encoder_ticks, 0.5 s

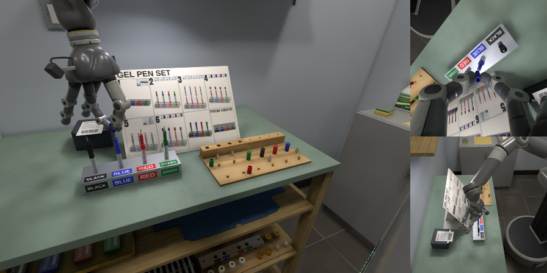R joints 15 59 42 73 -64 85 -23, 687 83 177, -14 -7 -99, 86 48 -16, 4, tips 0 -16 176, 30 125 157, 0 11 178, -30 125 157. Torso joints 868. Camera 169 194 389, 69 -56 -46, -62 -79 3
2217,2723,2526,2880,1315,3013,1789,4,0,-16,176,30,125,157,0,11,178,-30,125,157,868

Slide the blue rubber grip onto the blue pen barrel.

2204,2742,2515,2862,1311,3016,1787,0,0,-9,174,30,125,157,0,-2,172,-30,125,157,868
